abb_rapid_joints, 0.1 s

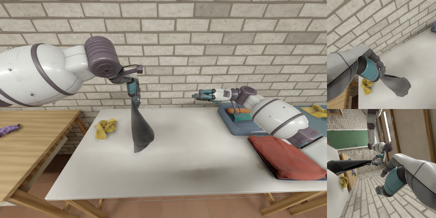R joints 66 52 -45 85 -23 67 50, 737 -191 1149, 45 82 -35, -55 56 62, 23, tips 22 28 154, 22 88 155, 9 54 93. L joints 104 53 -74 125 62 -86 70, 641 133 1192, 0 -6 -100, -100 2 0, 0, tips 22 -57 149, 30 -68 153, 6 -67 153. Torso joints 516. Base. Head 0 38. Camera 176 0 1502, 79 0 -62, 0 -100 0
T_ROB_R: MoveAbsJ [65.8,51.8,-45.0,84.8,-22.5,66.6,49.8], vmax, fine, tool0;
T_ROB_R: g_MoveTo 22.9;
T_ROB_R: Set_thumb [21.7,27.8,153.5];
T_ROB_R: Set_index [22.3,88.1,154.8];
T_ROB_R: Set_middle [8.9,54.0,92.8];
T_ROB_L: MoveAbsJ [104.3,52.7,-74.2,124.7,62.0,-85.9,70.4], vmax, fine, tool0;
T_ROB_L: g_MoveTo 0.0;
T_ROB_L: Set_thumb [21.8,-57.1,149.3];
T_ROB_L: Set_index [30.5,-67.8,153.5];
T_ROB_L: Set_middle [6.5,-67.2,152.8];
Set_torso [516.3];
Set_base [0.0,0.0,0.0];
Set_head [-0.1,38.0];

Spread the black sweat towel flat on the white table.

T_ROB_R: MoveAbsJ [67.9,51.1,-45.4,83.6,-26.6,71.4,44.8], vmax, fine, tool0;
T_ROB_R: g_MoveTo 22.0;
T_ROB_R: Set_thumb [21.7,28.4,153.5];
T_ROB_R: Set_index [22.2,87.9,154.8];
T_ROB_L: MoveAbsJ [105.9,50.9,-72.6,123.2,64.3,-87.2,69.7], vmax, fine, tool0;
T_ROB_L: Set_thumb [24.8,-77.0,140.0];
T_ROB_L: Set_index [29.1,-49.5,145.3];
T_ROB_L: Set_middle [6.8,-60.8,149.6];
Set_base [0.0,-0.1,0.0];
